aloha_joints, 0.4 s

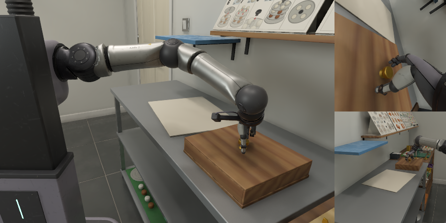R joints 144 79 -120 66 -74 94 49, -49 -659 79, 0 -9 -100, 94 -34 3, 70, tips 12 -2 104, 20 81 105, 6 80 105, -8 34 55. Torso joints 709. Base. Camera -619 -427 416, 92 1 -38, 1 -100 0
[2.506, 1.387, -2.099, 1.158, -1.295, 1.641, 0.855, 0.86, 0.012, -0.002, 0.104, 0.020, 0.081, 0.105, 0.006, 0.080, 0.105, -0.008, 0.034, 0.055, 0.709, 0.000, 0.000, 0.000]

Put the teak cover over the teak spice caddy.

[2.449, 1.224, -2.082, 1.335, -1.348, 1.703, 0.841, 0.86, 0.012, -0.002, 0.104, 0.020, 0.081, 0.105, 0.005, 0.081, 0.104, -0.008, 0.034, 0.055, 0.709, 0.000, 0.000, 0.000]
